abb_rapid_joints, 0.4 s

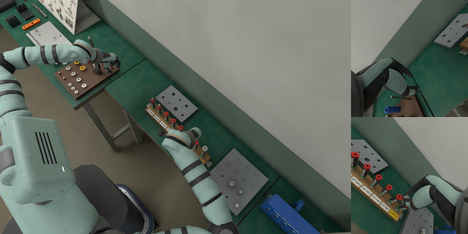R joints 85 58 -60 118 89 -106 111, 526 -121 962, 0 0 -100, 100 0 0, 0, tips 13 30 104, 14 48 105, 6 37 53. L joints 51 96 -38 114 92 -67 59, 520 377 952, 0 0 -100, -100 1 0, 17, tips 13 -19 104, 13 -60 106, 5 -37 62. Torso joints 189. Base. Camera 245 -326 1836, 31 33 -89, 72 -69 0
T_ROB_R: MoveAbsJ [85.2,58.1,-60.4,118.4,89.3,-106.1,111.1], vmax, fine, tool0;
T_ROB_R: g_MoveTo 0.0;
T_ROB_R: Set_thumb [13.1,30.4,104.0];
T_ROB_R: Set_index [13.8,47.9,105.5];
T_ROB_R: Set_middle [5.5,36.9,53.3];
T_ROB_L: MoveAbsJ [50.8,95.8,-37.6,113.6,92.1,-66.9,59.5], vmax, fine, tool0;
T_ROB_L: g_MoveTo 17.1;
T_ROB_L: Set_thumb [12.8,-18.8,104.4];
T_ROB_L: Set_index [13.3,-60.2,105.6];
T_ROB_L: Set_middle [5.3,-36.7,62.1];
Set_torso [188.6];
Set_base [0.0,0.0,0.0];

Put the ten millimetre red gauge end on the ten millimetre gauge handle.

T_ROB_R: MoveAbsJ [94.3,39.9,-65.7,105.0,90.1,-110.9,118.6], vmax, fine, tool0;
T_ROB_R: Set_thumb [13.9,39.9,100.9];
T_ROB_R: Set_index [15.4,38.1,102.0];
T_ROB_R: Set_middle [5.5,36.9,53.2];
T_ROB_L: MoveAbsJ [50.7,96.0,-37.6,113.7,92.1,-66.6,59.4], vmax, fine, tool0;
T_ROB_L: g_MoveTo 17.3;
T_ROB_L: Set_thumb [12.9,-18.6,104.4];
T_ROB_L: Set_index [13.2,-59.7,105.6];
T_ROB_L: Set_middle [5.3,-36.8,62.3];
Set_base [-0.1,0.2,0.0];
